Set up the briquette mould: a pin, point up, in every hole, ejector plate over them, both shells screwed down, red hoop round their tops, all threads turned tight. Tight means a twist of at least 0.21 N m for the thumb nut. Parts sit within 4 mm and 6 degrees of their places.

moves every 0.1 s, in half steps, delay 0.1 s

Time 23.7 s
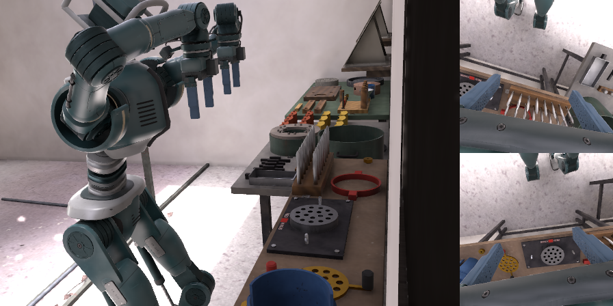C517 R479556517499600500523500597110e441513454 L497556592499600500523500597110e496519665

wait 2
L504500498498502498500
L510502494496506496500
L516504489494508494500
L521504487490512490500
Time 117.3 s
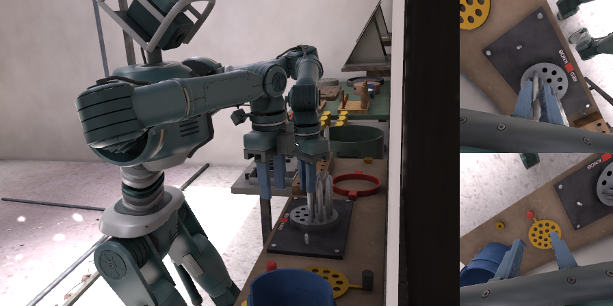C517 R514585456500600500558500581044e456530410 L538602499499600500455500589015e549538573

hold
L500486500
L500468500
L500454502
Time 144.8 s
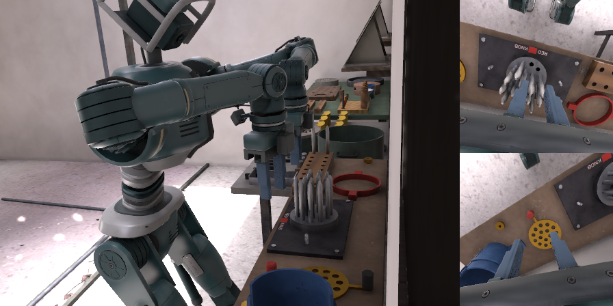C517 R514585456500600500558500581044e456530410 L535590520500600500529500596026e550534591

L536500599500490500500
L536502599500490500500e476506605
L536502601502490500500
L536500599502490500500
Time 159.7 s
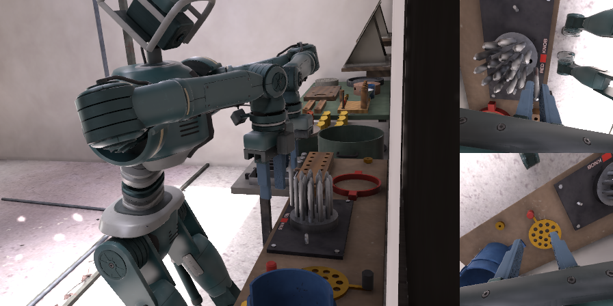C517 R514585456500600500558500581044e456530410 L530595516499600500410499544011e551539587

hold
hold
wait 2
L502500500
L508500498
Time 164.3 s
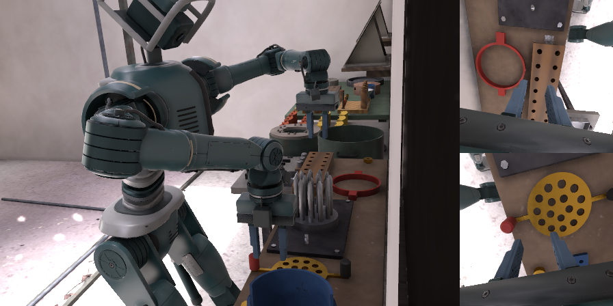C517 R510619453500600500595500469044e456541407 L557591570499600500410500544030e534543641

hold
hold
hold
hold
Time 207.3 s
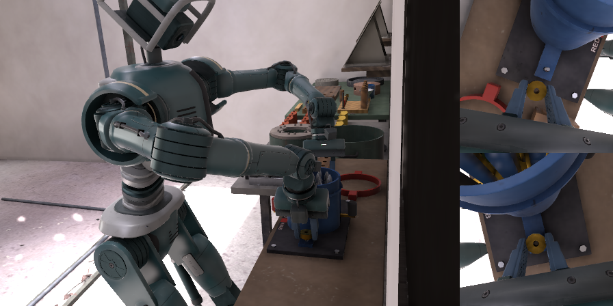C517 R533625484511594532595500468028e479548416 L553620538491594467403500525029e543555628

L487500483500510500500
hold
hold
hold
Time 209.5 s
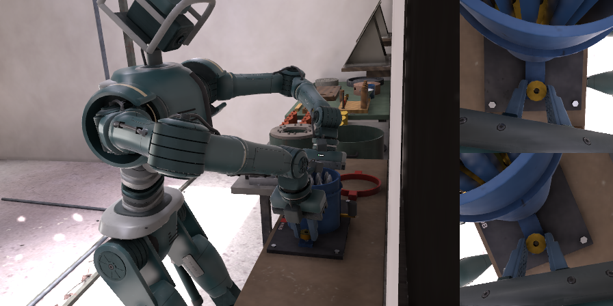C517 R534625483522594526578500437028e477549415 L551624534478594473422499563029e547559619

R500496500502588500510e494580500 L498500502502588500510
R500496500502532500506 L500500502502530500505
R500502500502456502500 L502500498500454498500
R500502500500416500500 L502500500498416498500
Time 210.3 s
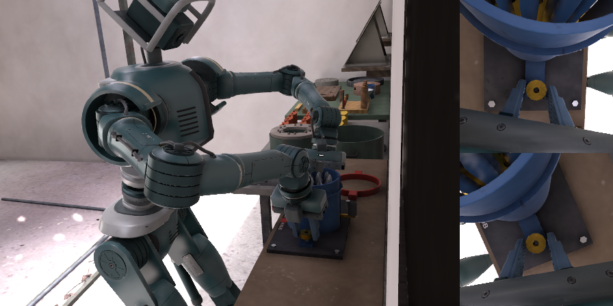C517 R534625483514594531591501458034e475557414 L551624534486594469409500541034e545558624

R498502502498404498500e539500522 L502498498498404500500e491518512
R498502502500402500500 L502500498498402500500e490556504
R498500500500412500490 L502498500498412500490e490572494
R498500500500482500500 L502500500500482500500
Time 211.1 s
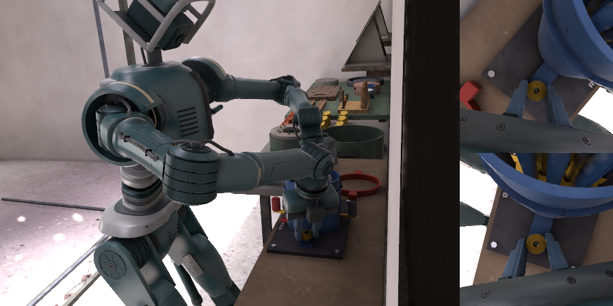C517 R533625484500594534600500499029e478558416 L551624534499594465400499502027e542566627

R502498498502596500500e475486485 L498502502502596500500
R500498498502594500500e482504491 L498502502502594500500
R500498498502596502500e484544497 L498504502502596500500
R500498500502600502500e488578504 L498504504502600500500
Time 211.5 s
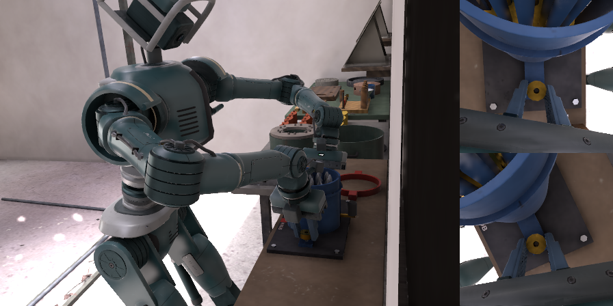C517 R534625483523594525574500432029e474561414 L551624534476594475426499568027e546566619

R500498500502564500510e492566508 L500502502500562500510
R498498500502482500505 L500502502500482498507
R498498502500420500500 L502502500500422498500
R500500500500402500500 L502500500500400500500
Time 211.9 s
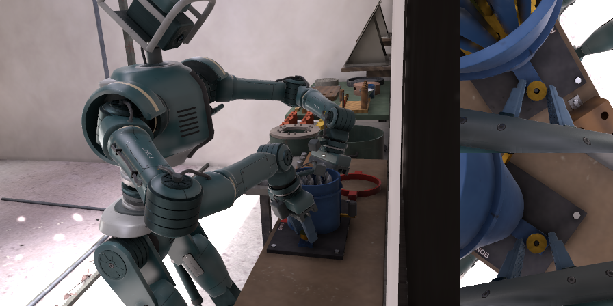C517 R534625483529594518554500416038e472569414 L551624535470594482446500584034e547566617

R500500500500400500500 L502500498500398500500
R498500502500398500500 L502500498500398498500
R498500502498398498500 L502498498498398500500
R498500500498396498500 L502498498498398500500e484538511
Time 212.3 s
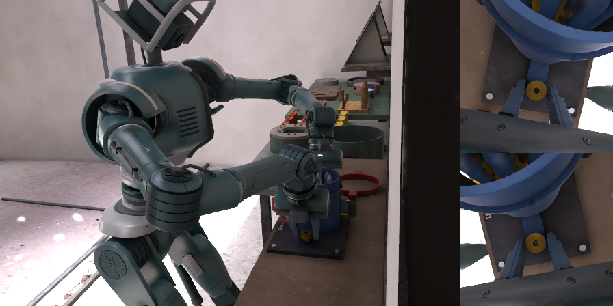C517 R533625483504594534599501485034e476567416 L551624534495594466401500514034e542566627

R498500500500394500500 L502500500498396500500e478580495
R498502500500426500490 L502500500498426500490e482570489
R500502500500510500500 L502500500500508500500
R502500500500578500500 L500500500502578500500
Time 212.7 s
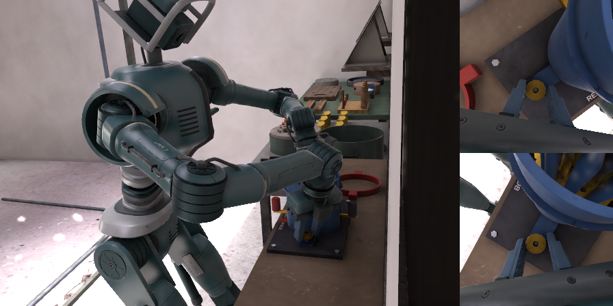C517 R533625484484594531590500544030e483567421 L551624534515594468410499456028e539578626

R502500500500604500500 L498502500502604500500
R502500498500608500494 L498502502502606500496
R502500498502606500500 L498502502502606500500
R500500498502602500500e474518491 L498502502502604500500
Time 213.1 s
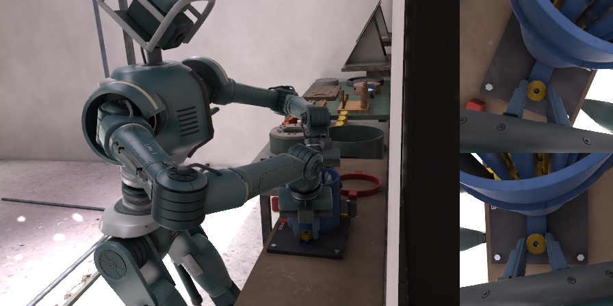C517 R534625484511594532594500467029e473567414 L551624534488594467405499532027e541575624

R500500500502604500500e480556507 L498502502502604500500
R500500498502608502500e489584524 L498502502500608500500
R500498498502560502510 L500502502500560500510
R498500500500472500505 L500502500500472500507
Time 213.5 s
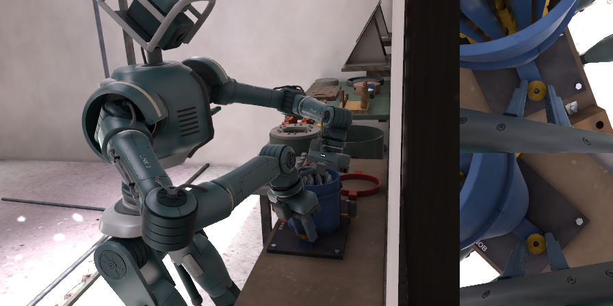C517 R534625483530594517551500414029e470578416 L551624534470594483449499586027e545574616

R498500502500414500500 L502502500500414498500
R498500502500396500500 L502500498500396498500
R498500500500394500500 L502498498498394500500
R498500500500394500500 L502498498498394500500
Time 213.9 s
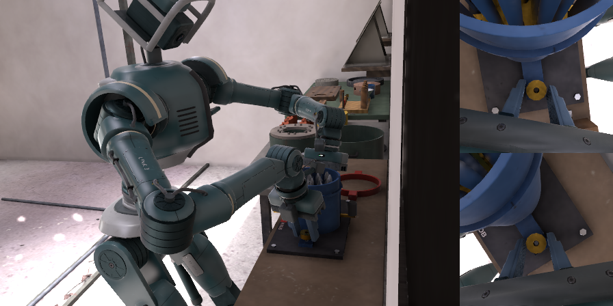C517 R533625483516594530589500454034e471576416 L551624534484594470411499546034e541575625

R498500502500392500500 L502498500500392500500e479530519
R498500502498390498500 L502498500500390500500e474564497
R498500500498392498500 L502500500498392500500e479564481
R498500500500426500500 L502500500498426500500
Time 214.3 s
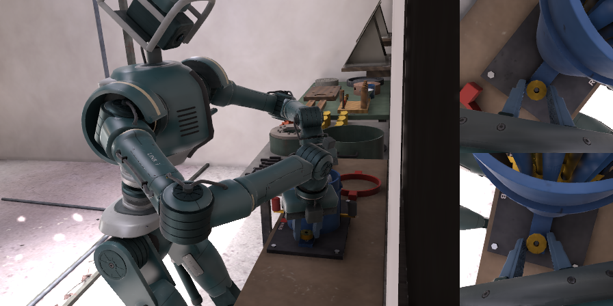C517 R533625484492594533597500523034e479575420 L551624534508594467403500476034e537582627

R500500500500472500500 L502500500500470500500
R500502498500494500500
hold
R500500500
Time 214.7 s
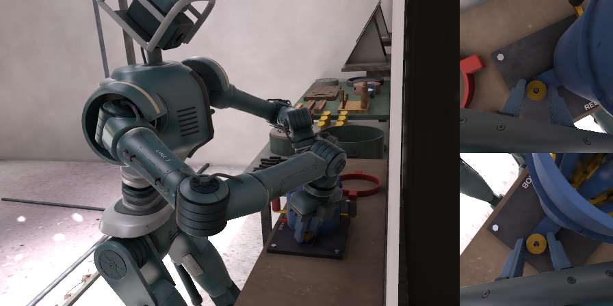C517 R533625483481594529584500554034e484574423 L551624534518594471416499445034e536586624

R500500500500504500490 L500500500500504500490
R500500500500538500500 L500500500500538500500
R502500500500584500500 L500502500500584500500
R502500500500606500500 L498502500500606500500
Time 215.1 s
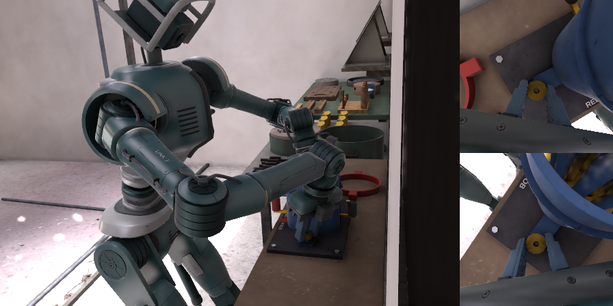C517 R533625483485594531590500544029e482574422 L551624534514594469410499456028e536585625

R502500500500610500494 L498502500502612500500
R502500500502612500500 L498502502502612500496
R500500500502610500500e466526493 L498502502500608500500
R500500500502606502500e475564515 L498504502500608500500
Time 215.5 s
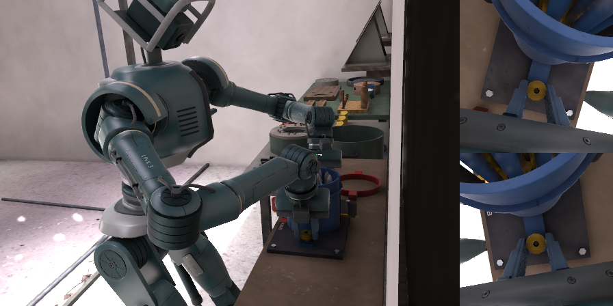C517 R534625483516594530589499454029e470578416 L551624534484594469411499545027e540580622

R500500498502610502500e487570527 L498504502502610500500
R500498498502576502510 L500502502502576500510
R498498500502488502505 L500502502500488500507
R498500502500418500500 L500502500500418498500
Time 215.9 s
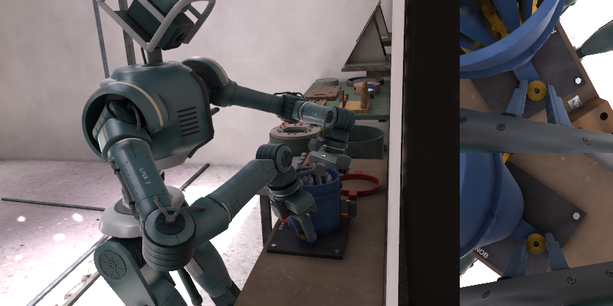C517 R534625483531594515545499411030e468587420 L551624535468594485455499589032e544579614

R498500502500392500500 L502500498500392498500
R498500502500390500500 L502498498498390498500
R500500500500388500500 L502500498498388500500
R498500500500386500500 L502498498498386500500e475530517
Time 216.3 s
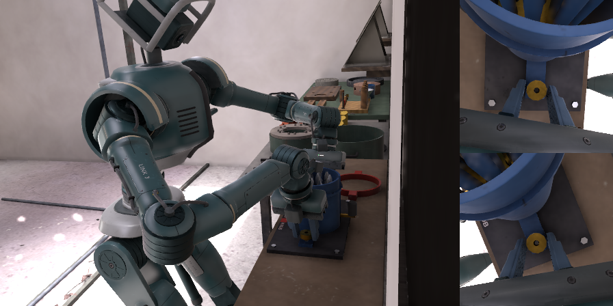C517 R533625483513594532593500462033e470582418 L551624534487594468407500537034e539580624

R498500500500386498500 L502498500500386500500e478544497
R498502500500398498490 L502500500500398500490
R500500500500472500500 L502500500500472500500
R502500500500562500500 L500500500500560500500
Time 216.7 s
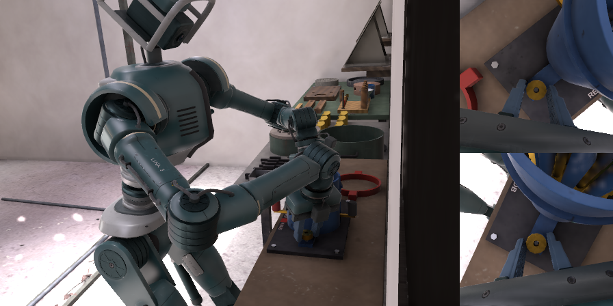C517 R533625484484594531589500545029e480580423 L551624534515594469410500455029e535587625

R502500500500604500500 L498502500500604500500
R502498498500612500500 L498502502502612502500
R502498498500612500494 L498502502502610502496
R500498498500610502500 L498502502500610500500
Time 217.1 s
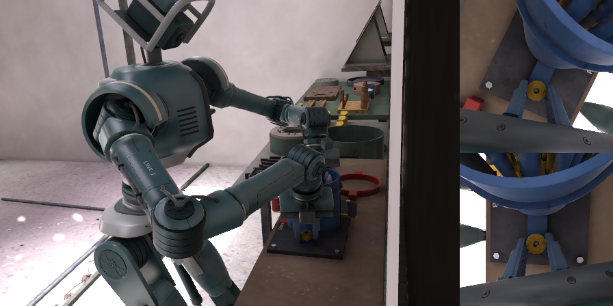C517 R533625484506594534598500481029e472581419 L551624534493594466402499519027e537583625

R500498498502612502500 L498502502500612500500
R500498498502612502500e499530514 L498502502502612500500
R500498498502560500510 L500502502500562500510
R498498500500470500505 L500502500500470498507
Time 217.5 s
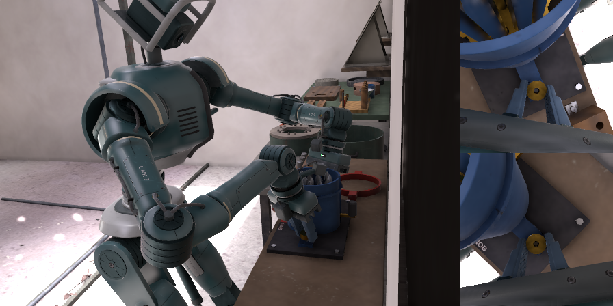C517 R534625483531594516546500411028e468586419 L551624534468594485454499589027e543581613

R496500502500410502500 L502502500500408498500
R498500502500390500500 L502500500500390498500
R500500502500388498500 L502500498498390498500
R500500500500388500500 L502498498498388500500
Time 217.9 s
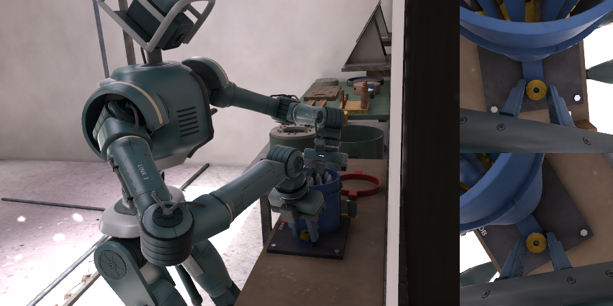C517 R533625483517594529585500448033e469583418 L551625535482594471414499552034e539582622

R498500500498388500500 L502498500498388500500
R496500502498388498500 L504498500498388500500
R496500500500410498490 L502498500498410500490
R500500500500490500500 L500500498500492500500
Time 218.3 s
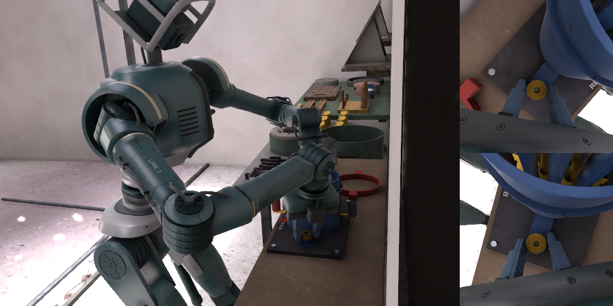C517 R533625484490594532596500529033e479580422 L551624534510594467405500470034e535585626

R502500500500572500500 L498502498502572502500
R502500500500606500500 L498502500502604502500e508484502
R502500498502612500500 L498502500500612500500
R502500498502612500494 L498502502500612500496
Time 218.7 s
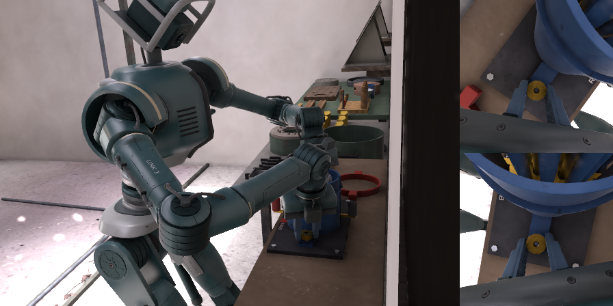C517 R533625484500594534600500499029e474581420 L551624534499594466400499501027e536584626

R500500498502612502500 L498504502502612500500
R500500498502612502500 L498504502502612500500
R500500498502608502510 L498504502502608500510
R498500498502544502505 L500504502500544500507
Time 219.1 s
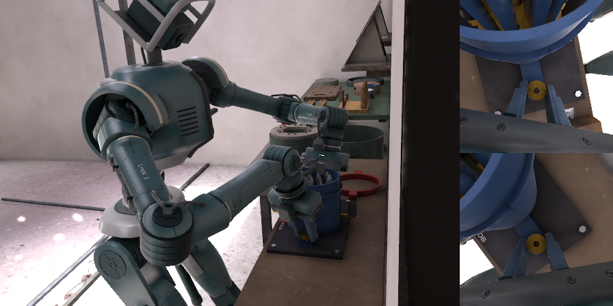C517 R534625483529594519557499418029e469585419 L551624534471594481443500582028e543581614

R498500500500454502500 L502500500500454500500
R498500500498402502500 L500500500500402498500
R498500500500388500500 L502498498500390498500
R498500500500386498500 L502498498498388500500
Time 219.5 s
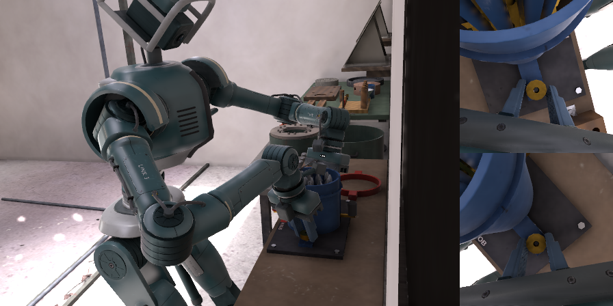C517 R534625483519594528582501443032e469581418 L551625535480594472418499557034e539582622

R498500502500390498500 L502498498498388500500
R498500502498388500500 L502500500500388500500
R498500500498388500500 L504500500500388500500
R498500498500406498500 L502500500498406500500
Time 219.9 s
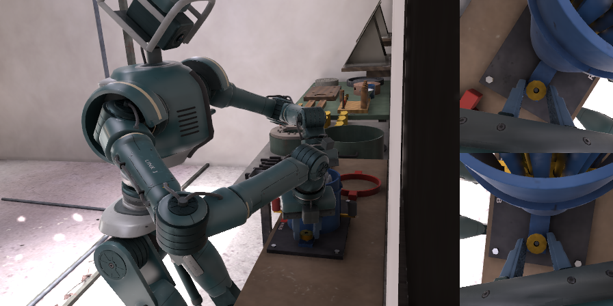C517 R533625484491594533597501524034e480579422 L551625534508594467403500477034e536585626

R498500498500448498500 L500498500498448500500
R500500500 L500498500500484500500
hold
hold
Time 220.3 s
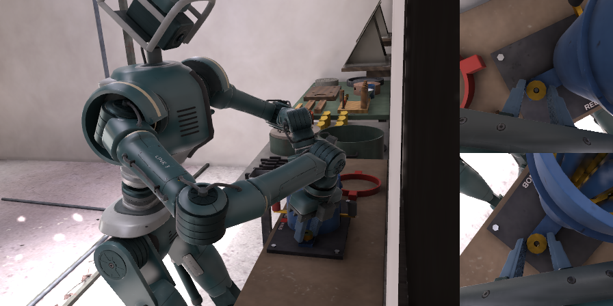C517 R533625483481594529584500554034e483578424 L551624534519594471416499445034e535587624

R502500500500548500490 L500502500500548500490
R502500500500594500500 L498502500502596500500
R502500500502610500500 L498500500502612500500
R502500498502610500500 L498502500500610502500
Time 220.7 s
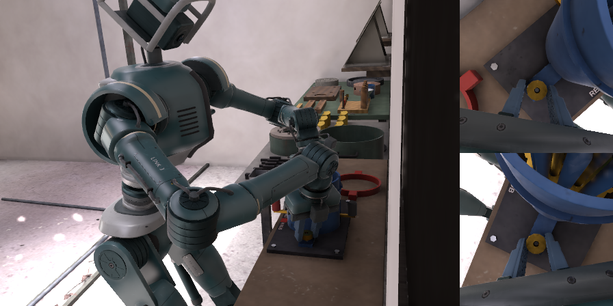C517 R533625484496594533599500511028e475580420 L551624534504594466401500489034e537583626

R502500498502612502500 L498502500500612502500e519492471
R500500498502612502500e470522495 L498500500500612500500
R500500498502610502500e481542513 L498500500500612500500
R500500498502612502510 L498500500500612500506
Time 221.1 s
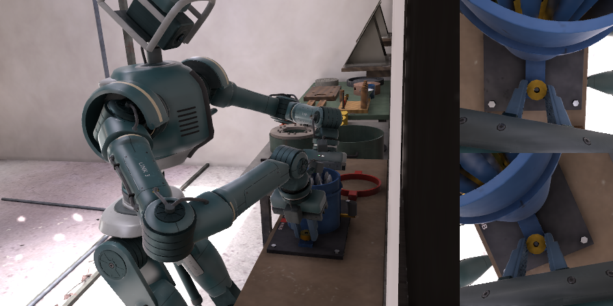C517 R534625484520594527581499441027e469582418 L551625535479594472419499559028e540581621

R500498498502552502507 L498500500500552500500
R498500500502460500500 L500500500500460498500
R498500502500406500500 L502500500500404498500
R498500502498390500500 L502500500498390498500
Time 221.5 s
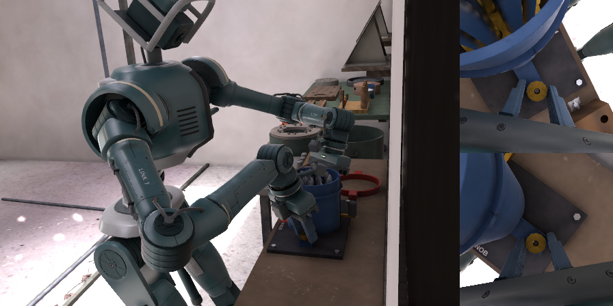C517 R533626483526594523566500425034e467585418 L551625535474594478434499575034e541581619

R500500502500388500500 L502500498498388498500
R498500502500388500500 L502500498498388500500
R498500500500386498500 L502498500498388500500
R498500500500388498500 L502498500500388500500
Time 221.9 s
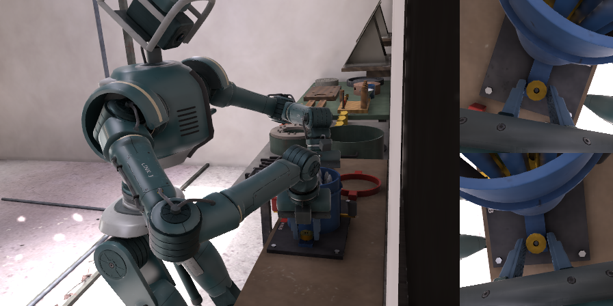C517 R533625483503594534599501490034e473582420 L551625534496594466400500510034e537582626

R498500500500416500490 L502498500498416500490
R500500500500500500500 L502500500500500500500
R500500500498578500500 L498502500502578502500
R502500500500608500500 L498502500502608502500
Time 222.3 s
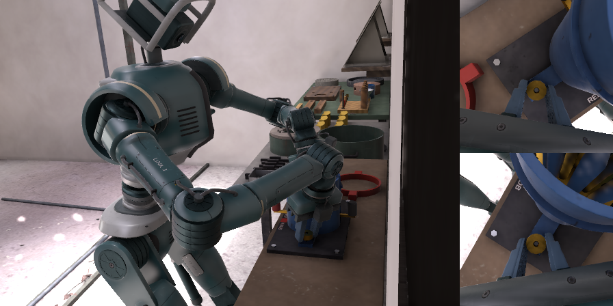C517 R533625484490594533596500528029e477581422 L551624534509594467404500472029e536583626

R502500498502612500500e449516478 L498502500500612500500
R502500498500614500494 L498502502500612500494
R500500498500614502500 L498504502502612500500
R500500498502612502500 L498504502502612500500
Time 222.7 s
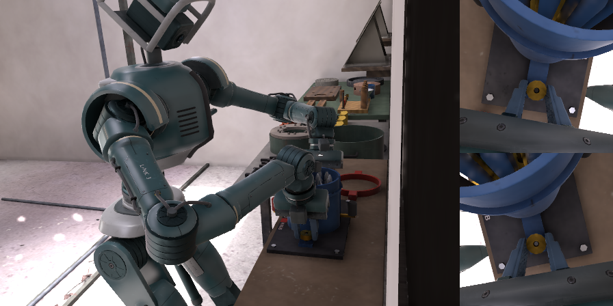C517 R534625484518594528584500446028e468584418 L551624534481594471416500554029e541580621

R500500498502604502510 L498504502502606500510
R500500500502534500506 L500504502500536500505
R500500500500446500500 L500502500500444500500
R498498500498400500500 L502500500500398498500
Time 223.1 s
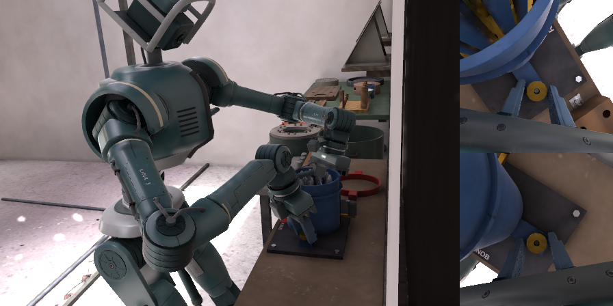C517 R534626483530594516548500412034e468587420 L551625534469594484453499588035e544579614

R498500502500388500500 L502498498498388498500
R498500502500388500500 L502498498498388500500
R498500502500388500500 L504498498500390500500
R498500500500388498500 L502500498500388500500e478536505
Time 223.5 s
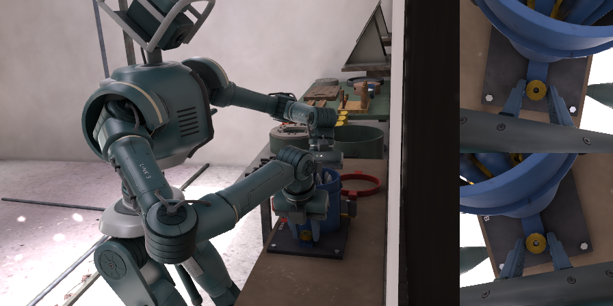C517 R533626483509594533596501473034e471582419 L551625534491594467404500526034e538581625

R498502500500390498500 L502500500498388500500e478550489
R498500500500430498489 L502500500498430500490
R500500500500518500500 L502500500500520500500
R502500498500586500500 L498502500502586500500
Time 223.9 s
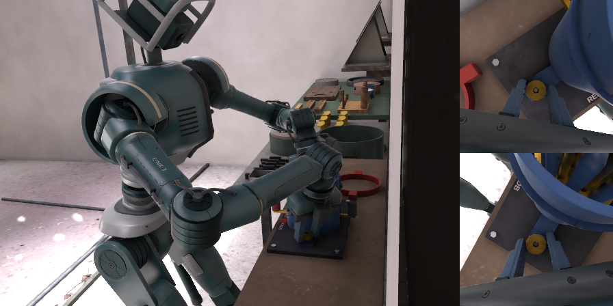C517 R533625484485594531590500544030e481580424 L551625534515594468410499456030e534588625

R502500498500610500500 L498502502502608500500
R502500498500614502494 L498502502502614500500
R502500498500612502500e464518490 L498502502502614500494
R500500496500612502500 L498502502502612500500
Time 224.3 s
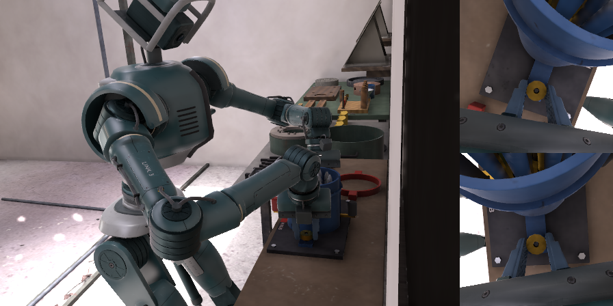C517 R534626484513594531592500462029e469583418 L551624534486594468408500539029e539583622

R500500496502612502500 L498502504502610500500
R498498498502596502510 L500502504502596502510
R498498498502518502505 L500502502502518500505
R498500500500434500500 L500500498500434498500
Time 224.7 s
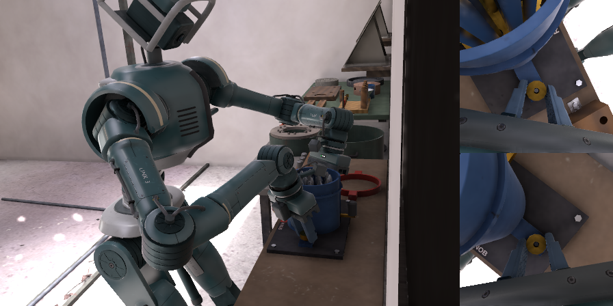C517 R534626483530594515546500411032e468587420 L551625535469594485454499589034e543581614

R498500502500396500500 L502500500498394498500
R498500502500390500500 L502500498498390500500
R500500502500388498500 L502498498498388500500
R498500502500388498500 L502498498500388500500e479518523
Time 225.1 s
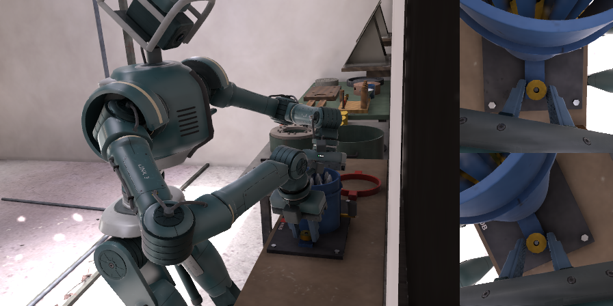C517 R533626483511594532594500467034e471582419 L551625534488594468406500533034e537583625

R498500500498388500500 L504498500500388500500
R498500500498388500500 L502500500498388500500
R498500500500418498500 L502500500498418500500
R498500500500462498500 L500498500498462500500
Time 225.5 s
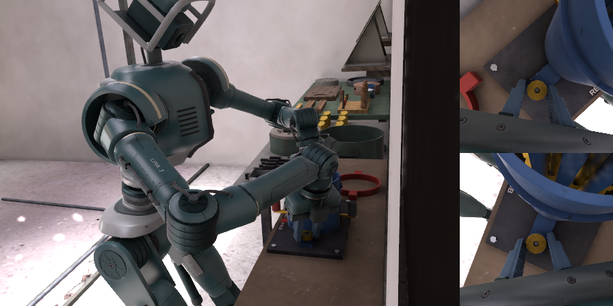C517 R533625484484594530589501546034e482580424 L551625534516594469411499454034e535588624

L500498500
R500500498500500500500
hold
R502500500500502500490 L500500500500500500490
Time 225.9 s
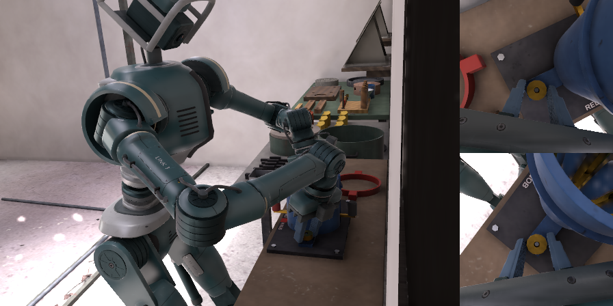C517 R533625483481594529584500554034e482579425 L552625535519594470416499446034e535588624

R502500502500530500500 L500502498502530500500
R502500500500574500500 L498502500502576500500
R502500500500604500500 L498502500502604500500
R502500500500610500500 L498504500502610500500
